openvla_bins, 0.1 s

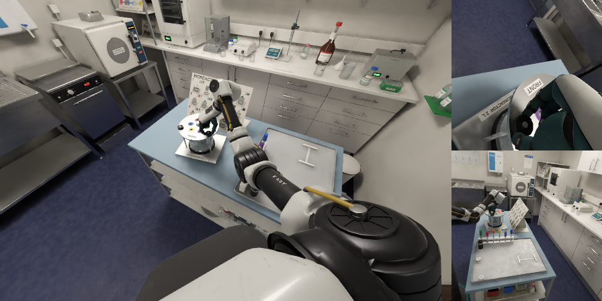R -83 -88 734, 0 64 77, -99 12 -10, 10, tips 15 30 124, 15 66 125, 7 44 65, -10 40 58, -21 40 53. Base. Head -25 50. Camera 688, 0 -64 -77

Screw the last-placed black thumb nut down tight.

128 128 128 128 137 139 0 128 128 128 128 128 128 128 128 128 128 128 128 128 128 128 128 128 128 128 128
